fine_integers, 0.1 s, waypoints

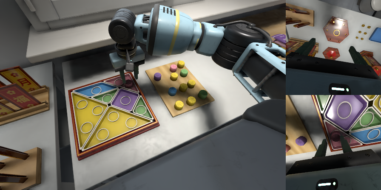R 566 -120 63, 0 0 -100, -1 100 0, 42. L 405 561 307, 0 0 -100, 0 100 0, 110. Base. Head -23 55. Camera 212 -28 456, 53 -22 -82, -39 -92 0
56586,-12030,6295,222,-31387,71,4211,40534,56082,30739,-3,-31415,11,11000,0,0,0,-4004,9583

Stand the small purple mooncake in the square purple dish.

56049,-17573,7011,213,-31297,31,4294,40482,55969,30658,-7,-31420,1,11000,-31,74,1,-3832,9576
